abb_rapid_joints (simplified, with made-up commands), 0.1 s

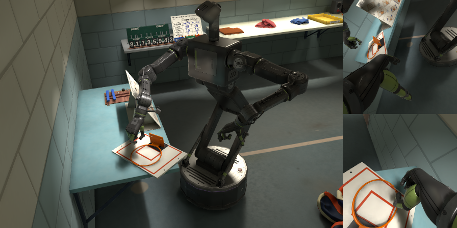R joints 71 10 -78 60 43 -60 47, 649 -14 825, 0 1 -100, 99 16 0, 12, tips 17 26 106, 18 64 106, 6 43 74, -10 40 65, -21 39 59. L joints 6 85 -24 110 109 -61 -70, 327 353 819, -1 9 -100, -15 98 9, 96, tips 16 12 123, 24 -106 124, 6 -106 125, -10 -40 66, -21 -39 59. Torso joints 381. Base. Camera 1389 1015 1724, -60 -62 -51, -69 72 -6
T_ROB_R: MoveAbsJ [70.6,9.8,-77.7,59.8,43.1,-59.8,46.9], v10, fine, tool0;
T_ROB_R: g_MoveTo 12.4;
T_ROB_R: Set_thumb [16.5,26.1,105.8];
T_ROB_R: Set_index [17.9,64.0,105.8];
T_ROB_R: Set_middle [6.1,43.1,73.5];
T_ROB_R: Set_ring [-10.2,40.0,65.2];
T_ROB_R: Set_little [-21.2,39.1,58.8];
T_ROB_L: MoveAbsJ [6.2,84.6,-24.4,110.5,109.1,-60.5,-70.0], v10, fine, tool0;
T_ROB_L: g_MoveTo 96.0;
T_ROB_L: Set_thumb [15.6,12.4,123.0];
T_ROB_L: Set_index [23.7,-105.9,124.2];
T_ROB_L: Set_middle [5.8,-106.0,125.2];
T_ROB_L: Set_ring [-10.3,-40.5,65.8];
T_ROB_L: Set_little [-21.1,-39.0,59.4];
Set_torso [380.7];
Set_base [0.0,0.0,0.0];

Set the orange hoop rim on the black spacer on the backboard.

T_ROB_R: MoveAbsJ [70.6,10.4,-77.7,61.2,42.9,-60.3,47.6], v300, fine, tool0;
T_ROB_R: g_MoveTo 11.8;
T_ROB_R: Set_thumb [17.6,29.0,105.5];
T_ROB_R: Set_index [18.2,62.9,106.7];
T_ROB_R: Set_middle [6.1,44.2,74.6];
T_ROB_R: Set_ring [-10.3,40.1,64.8];
T_ROB_R: Set_little [-21.0,39.5,59.9];
T_ROB_L: MoveAbsJ [5.7,85.6,-24.5,111.2,109.7,-59.5,-70.1], v300, fine, tool0;
T_ROB_L: Set_thumb [15.3,12.7,122.5];
T_ROB_L: Set_index [23.7,-106.0,124.5];
T_ROB_L: Set_middle [6.0,-105.6,125.3];
T_ROB_L: Set_ring [-10.5,-40.8,65.8];
T_ROB_L: Set_little [-21.6,-38.8,59.5];
Set_base [37.6,8.5,1.3];
